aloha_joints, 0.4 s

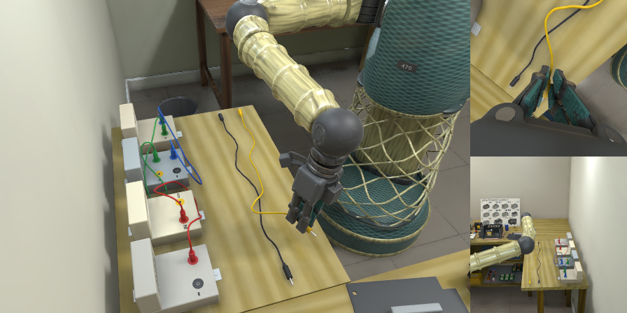R joints 97 20 85 79 87 90 161, 877 8 67, 13 -10 -99, -97 20 -15, 10. Torso joints 497. Base. Camera 1343 184 688, -59 -44 -68, -60 80 0
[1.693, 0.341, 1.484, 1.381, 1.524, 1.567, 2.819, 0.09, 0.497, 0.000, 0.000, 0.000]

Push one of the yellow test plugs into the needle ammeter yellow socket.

[1.813, 0.394, 1.298, 1.560, 1.209, 1.553, 2.619, 0.00, 0.497, 0.000, 0.000, 0.000]
